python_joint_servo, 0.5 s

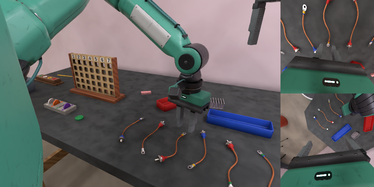R joints 113 0 -91 67 -68 98 -112, 597 101 297, 0 0 -100, 0 100 0, 110. L joints -53 140 35 118 104 -53 78, 504 250 40, 1 0 -100, -30 95 0, 30. Torso joints 549. Camera 197 -92 349, 38 83 -41, 90 -43 -3
right.servo_j([1.976, 0.005, -1.584, 1.165, -1.193, 1.717, -1.955])
right.gripper.move(0.110)
left.servo_j([-0.920, 2.448, 0.614, 2.063, 1.821, -0.932, 1.357])
left.gripper.move(0.030)
torso.move(0.549)

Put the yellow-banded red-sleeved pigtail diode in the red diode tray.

left.servo_j([-0.941, 2.450, 0.601, 2.063, 1.794, -0.909, 1.369])
